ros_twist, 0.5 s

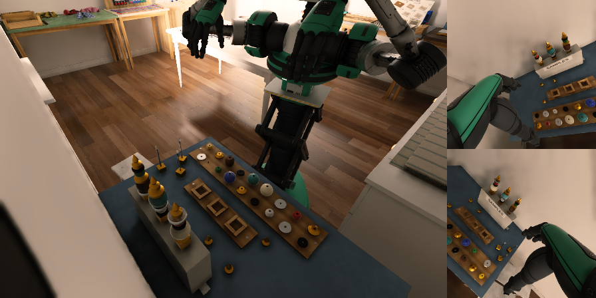R 443 -176 460, 0 0 -100, 100 0 0, 96, tips 15 -12 123, 21 106 124, 4 106 125, -13 107 122, -28 104 102. L 511 143 496, 0 0 -100, -100 0 0, 96, tips 15 12 123, 21 -106 124, 4 -106 125, -13 -107 122, -28 -104 102. Base. Camera 1057 291 702, -62 -42 -66, -57 82 1

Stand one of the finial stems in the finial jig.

right_twist: {linear: {x: 0.000, y: 0.000, z: 0.000}, angular: {x: 0.00, y: 0.00, z: 0.00}}
right_gripper: {position: 0.096}
right_thumb: {thumb_x: 0.000, thumb_y: 0.000, thumb_z: 0.000}
right_index: {index_x: 0.000, index_y: 0.000, index_z: 0.000}
right_middle: {middle_x: 0.000, middle_y: 0.000, middle_z: 0.000}
right_ring: {ring_x: 0.000, ring_y: 0.000, ring_z: 0.000}
right_little: {little_x: 0.000, little_y: 0.000, little_z: 0.000}
left_twist: {linear: {x: 0.000, y: 0.000, z: 0.000}, angular: {x: 0.00, y: 0.00, z: 0.00}}
left_gripper: {position: 0.096}
left_thumb: {thumb_x: 0.000, thumb_y: 0.000, thumb_z: 0.000}
left_index: {index_x: 0.000, index_y: 0.000, index_z: 0.000}
left_middle: {middle_x: 0.000, middle_y: 0.000, middle_z: 0.000}
left_ring: {ring_x: 0.000, ring_y: 0.000, ring_z: 0.000}
left_little: {little_x: 0.000, little_y: 0.000, little_z: 0.000}
cmd_vel: {linear: {x: 0.182, y: 0.125}, angular: {z: -0.241}}
